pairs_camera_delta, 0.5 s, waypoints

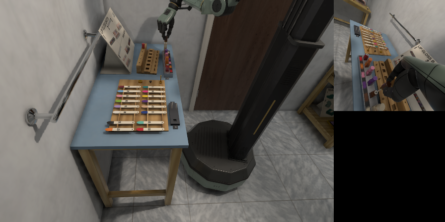R -6 -490 1207, -8 72 69, -68 47 -56, 5, tips 19 39 148, 22 72 150, 8 54 76, -13 51 67. Base. Camera 1415, 6 -72 -69

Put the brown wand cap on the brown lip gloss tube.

position x=+4 y=+2 z=+3 rotation rx=+0.4 ry=-2.8 rz=-4.0 grip=-5 thumb thumb_x=+1 thumb_y=+12 thumb_z=-3 index index_x=+1 index_y=-11 index_z=-3 middle middle_x=+0 middle_y=+0 middle_z=+0 ring ring_x=+0 ring_y=+0 ring_z=+0 | base forward=+0 left=+0 turn_left=+0.0
